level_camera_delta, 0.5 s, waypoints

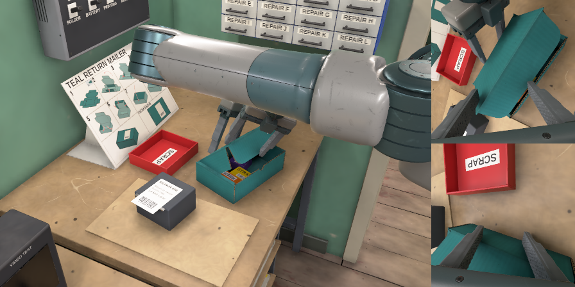R 27 747 1068, -34 89 -31, 60 46 65, 76. L 92 639 940, -35 88 33, 93 37 0, 94. Base. Camera 794, 1 56 83, 100 -2 0

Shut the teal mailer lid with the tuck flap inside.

R500500500 L496520508501500500500 B500500500
